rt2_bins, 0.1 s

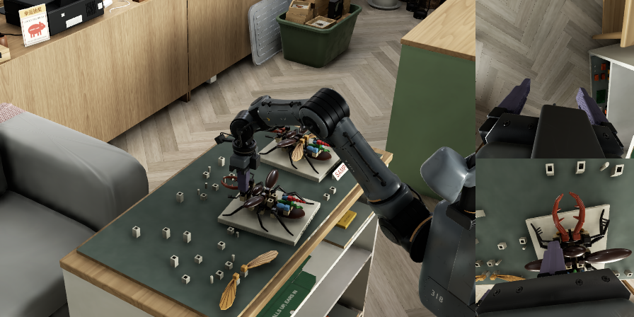R 191 -735 958, 0 1 -100, -86 -51 0, 0. L 462 -37 707, 0 0 -100, 0 -100 0, 94. Base. Camera 1135 634 2110, -47 -70 -54, -84 55 2

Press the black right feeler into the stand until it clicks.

0 117 121 131 128 128 128 255 128 128 128 128 128 128 0 128 128 128
